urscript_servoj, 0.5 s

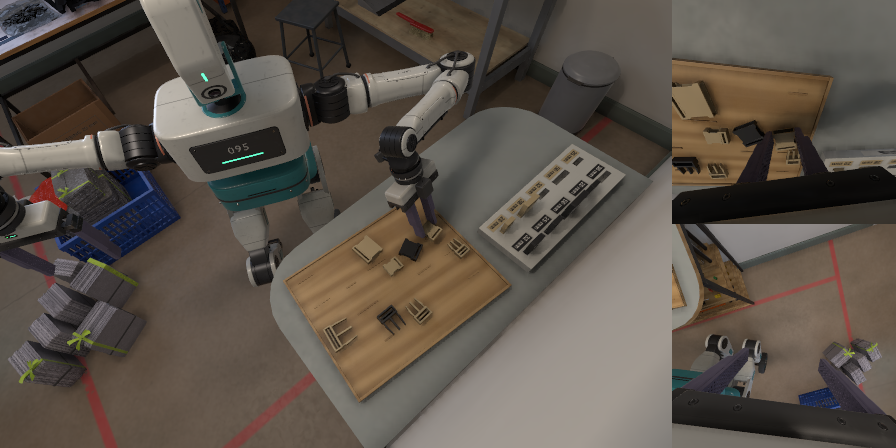R joints 154 66 -116 106 -56 115 -138, 330 -350 232, 0 0 -100, 0 -100 0, 128. L joints 100 90 -87 139 -103 95 -97, 359 391 43, 32 22 -92, -57 82 -1, 39. Torso joints 176. Base. Camera 746 157 833, -50 2 -87, 23 97 -11
servoj([2.6912, 1.1509, -2.0299, 1.8554, -0.9797, 2.0034, -2.4081]) # right
rq_move(0) # right
servoj([1.7489, 1.5624, -1.5260, 2.4274, -1.7948, 1.6665, -1.7001]) # left
rq_move(177) # left
set_torso([0.176])
set_base([0.000, 0.000, 0.0000])

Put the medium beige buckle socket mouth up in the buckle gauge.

servoj([1.7607, 1.5427, -1.5083, 2.3932, -1.7586, 1.7033, -1.6758]) # left
rq_move(196) # left
set_base([0.000, 0.000, 0.0002])
